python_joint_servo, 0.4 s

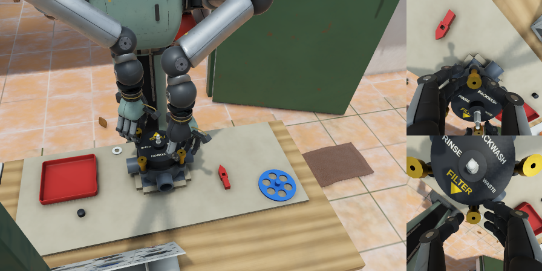R joints 130 13 -129 119 -48 22 -128, 433 -63 155, -1 0 -100, 75 -66 -1, 37, tips 0 -28 145, 23 26 146, 0 26 146, -23 26 146. L joints 115 13 -119 92 -66 23 -66, 552 56 155, 0 0 -100, 59 -81 0, 23, tips 0 22 145, 23 -29 146, 0 -20 147, -23 -29 147. Torso joints 727. Base. Camera 1189 -75 930, -65 20 -73, 25 97 4
right.servo_j([2.265, 0.226, -2.247, 2.083, -0.836, 0.378, -2.226])
right.gripper.move(0.037)
right.move_thumb(0.000, -0.028, 0.145)
right.move_index(0.023, 0.026, 0.146)
right.move_middle(0.000, 0.026, 0.146)
right.move_ring(-0.023, 0.026, 0.146)
left.servo_j([2.002, 0.222, -2.073, 1.598, -1.155, 0.405, -1.153])
left.gripper.move(0.023)
left.move_thumb(0.000, 0.022, 0.145)
left.move_index(0.023, -0.029, 0.146)
left.move_middle(0.000, -0.020, 0.147)
left.move_ring(-0.023, -0.029, 0.147)
torso.move(0.727)
base.move(0.000, 0.000, 0.000)

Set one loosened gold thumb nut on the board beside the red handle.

right.servo_j([2.181, 0.277, -2.145, 2.073, -0.968, 0.347, -1.290])
right.gripper.move(0.038)
right.move_thumb(0.000, -0.028, 0.144)
right.move_middle(0.000, 0.027, 0.146)
left.servo_j([1.955, 0.236, -1.997, 1.580, -1.236, 0.366, -0.327])
left.gripper.move(0.007)
left.move_thumb(0.000, 0.015, 0.144)
left.move_index(0.023, -0.030, 0.146)
left.move_middle(0.000, -0.007, 0.143)
left.move_ring(-0.023, -0.030, 0.146)
